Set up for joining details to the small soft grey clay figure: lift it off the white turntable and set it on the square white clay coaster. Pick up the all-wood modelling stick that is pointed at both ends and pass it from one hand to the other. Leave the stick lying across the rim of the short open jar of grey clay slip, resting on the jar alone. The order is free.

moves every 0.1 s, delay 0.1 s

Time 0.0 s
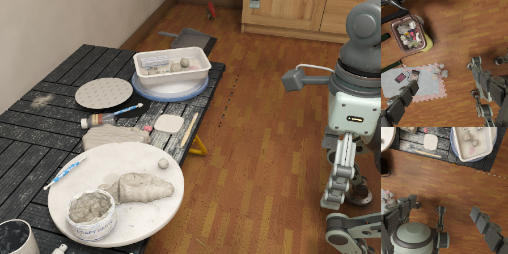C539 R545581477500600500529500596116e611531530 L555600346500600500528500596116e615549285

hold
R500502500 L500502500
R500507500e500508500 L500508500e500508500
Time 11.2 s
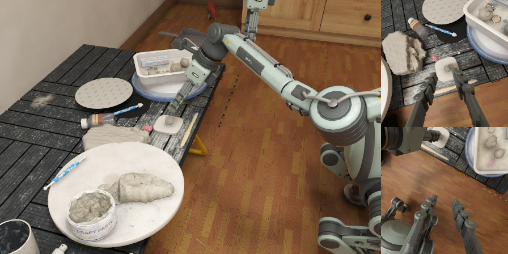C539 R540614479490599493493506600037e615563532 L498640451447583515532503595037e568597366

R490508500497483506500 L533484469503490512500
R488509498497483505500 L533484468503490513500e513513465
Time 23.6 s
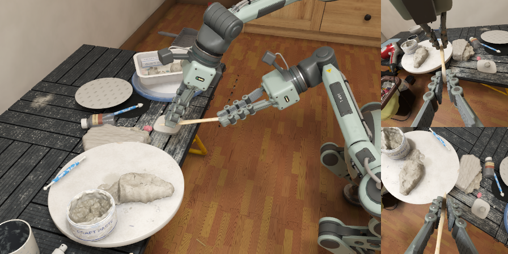C539 R492625414457590497494500600012e585567468 L524628418413548488486499599009e581609341

hold
hold
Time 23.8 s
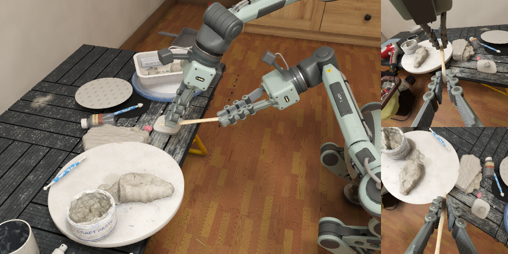C539 R492625414457590497494500600012e585567468 L524628418413548488486499599009e581609341

hold
hold
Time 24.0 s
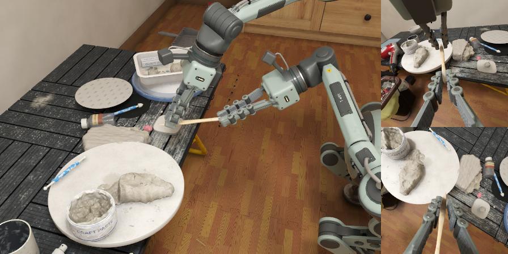C539 R492625414457590497494500600027e585567468 L524628418413548488486499599009e581609341

hold
hold
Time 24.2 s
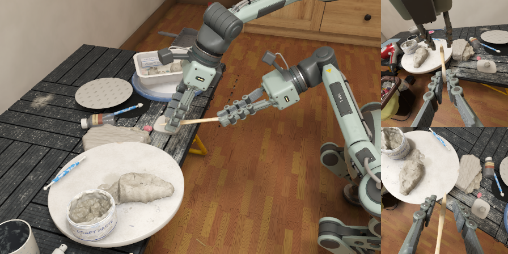C539 R492625414457590497494500600041e585567468 L524628418413548488486499599009e581609341

hold
R500495500
R500485500
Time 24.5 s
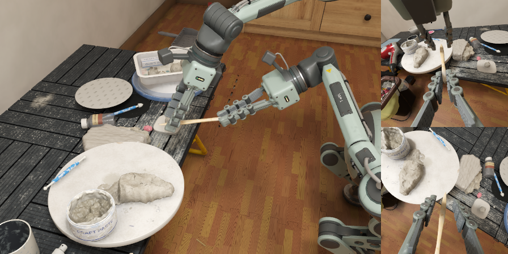C539 R492624414457590497494500600041e585566468 L524628418413548488486499599009e581609341

R500477506
R499475517e498485517
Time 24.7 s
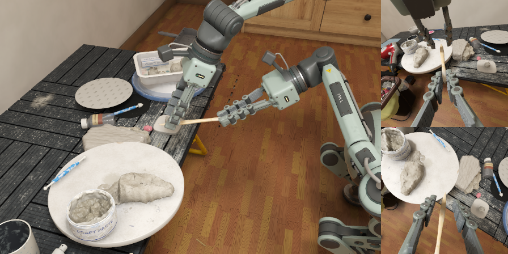C539 R493621414457590497493500600041e585564470 L524628418413548488486499599009e581609341

R498482530500500499500 L496500496
R497491540 L489499487
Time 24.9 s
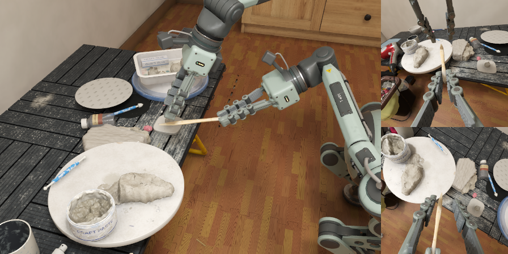C539 R492615419457590497494500600041e585561475 L524628418413548488486499599009e581609340

R497498544 L482499478
R497500544 L477499471
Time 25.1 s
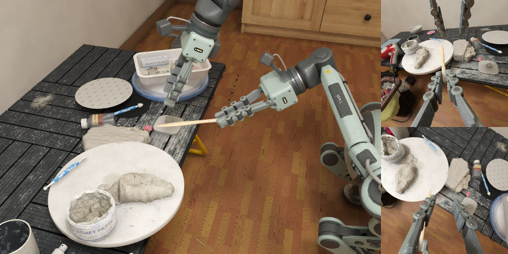C539 R491614429458591497494500600041e586562483 L520627414413548488486500599009e582607336

R497500537 L474500467e501484470
R498500528 L473500467e501482470
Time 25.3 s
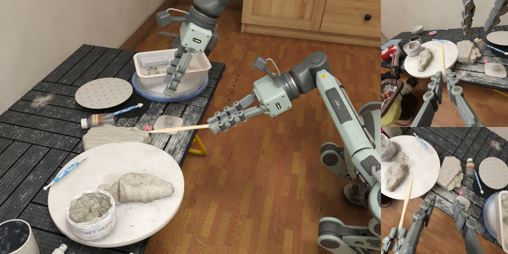C539 R491614438458591497494500600041e587562488 L515627407413549488486500599009e582604329

R499499516 L473499467e503484473
L473498467499500501500e504485475
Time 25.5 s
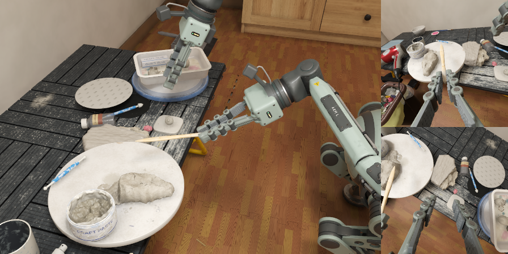C539 R491614443458591497493500600041e588562491 L509627400413548488486500599009e582600323

R500500501 L473499467e504485476
L474499467
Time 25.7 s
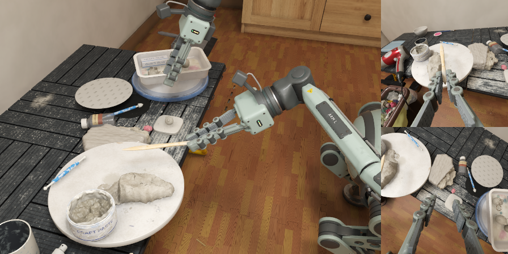C539 R490614444458591497493500600041e588562491 L503627393413548488486500599009e583597318

L474498467
L474499467
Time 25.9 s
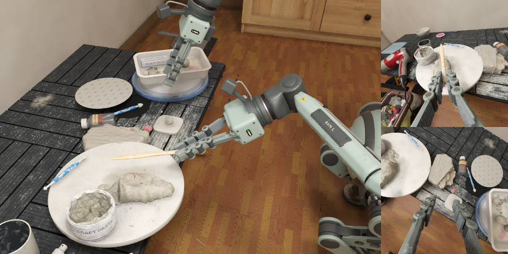C539 R491614444458591497493500600041e588562491 L497627385413548487486500599009e584594314

L474500467
L474500468e503485485
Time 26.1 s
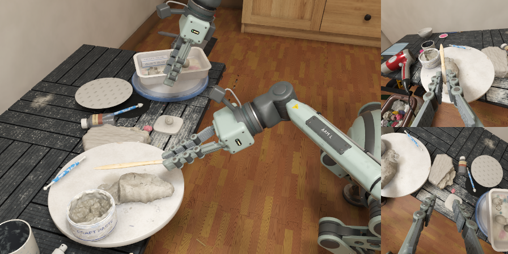C539 R491614444458591497494500600041e588562491 L491627378413548487486500599009e586591310

L473502470500500501500
L473507475
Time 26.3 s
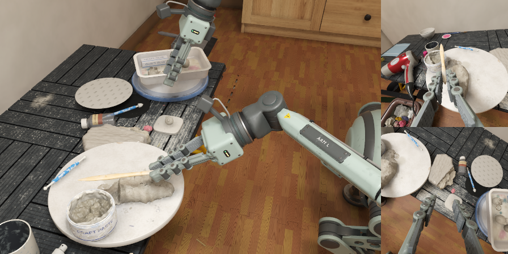C539 R491614444458591497494500600041e588562491 L485627371413547487486500599009e586588308

L475512483
L480514491
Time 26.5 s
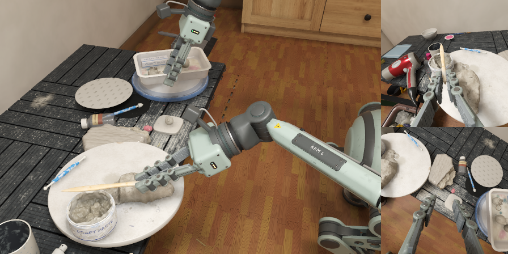C539 R491614444458591497494500600041e588562491 L479629365413547487486500599009e586588308

L487511497
L495505500
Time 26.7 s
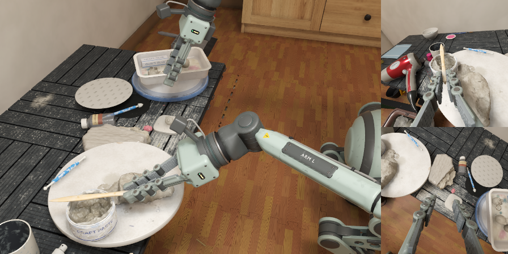C539 R491614444458591497494500600041e588562491 L475632364413547487486500599009e585589310

hold
hold
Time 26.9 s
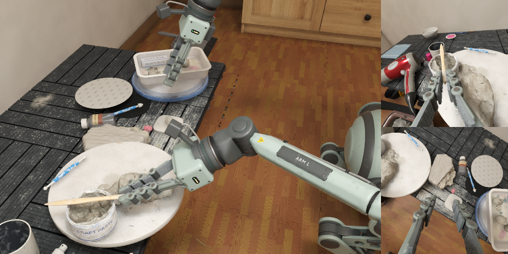C539 R491614444458591497494500600041e588562491 L474632364413547487486500599009e585590310

hold
L499505498
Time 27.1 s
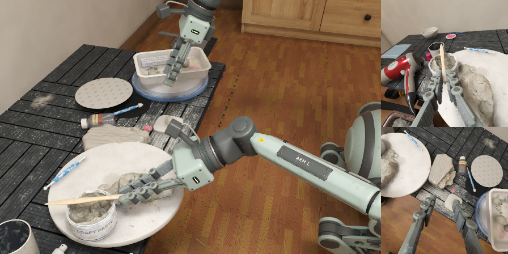C539 R491614444458591497494500600041e588562491 L474632364413547487486500599009e585590310

L498509497
L498509498
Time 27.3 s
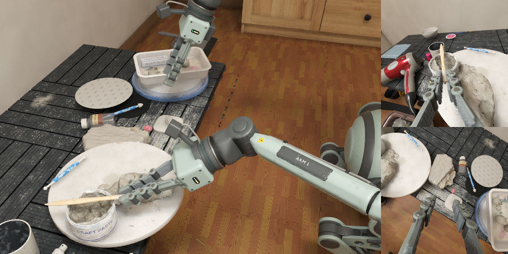C539 R491614444458591497494500600041e588562491 L474634363413547487486500599009e585590310

L499507499
hold
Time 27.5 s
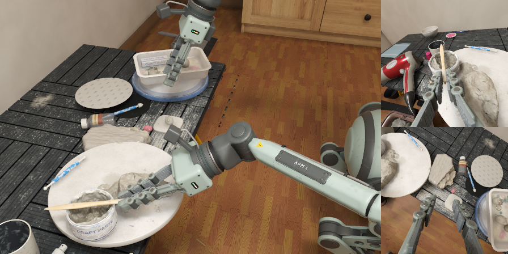C539 R491614444458591497494500600041e588562491 L473636363413547487486500599009e585591311

hold
hold
